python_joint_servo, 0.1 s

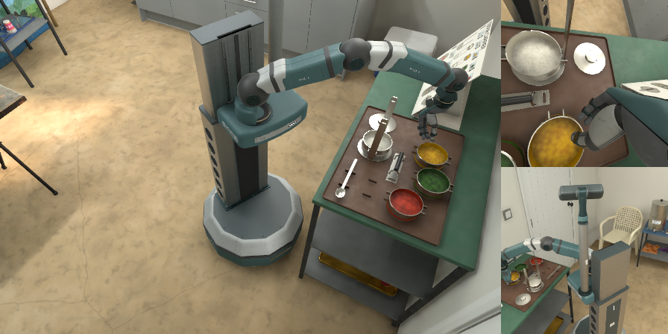R joints -56 61 51 68 -103, 456 518 883, 56 -21 -80, -75 28 -60, 23, tips 15 28 124, 21 66 125, 4 66 125. Torso joints 599. Base. Camera 844 -477 1841, -53 30 -79, 54 84 -4
arm.servo_j([-0.973, 1.061, 0.892, 1.187, -1.805])
arm.gripper.move(0.023)
arm.move_thumb(0.015, 0.028, 0.124)
arm.move_index(0.021, 0.066, 0.125)
arm.move_middle(0.004, 0.066, 0.125)
torso.move(0.599)
base.move(0.000, 0.000, 0.000)

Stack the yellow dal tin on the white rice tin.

arm.servo_j([-0.974, 1.059, 0.899, 1.181, -1.805])
arm.move_thumb(0.015, 0.027, 0.124)
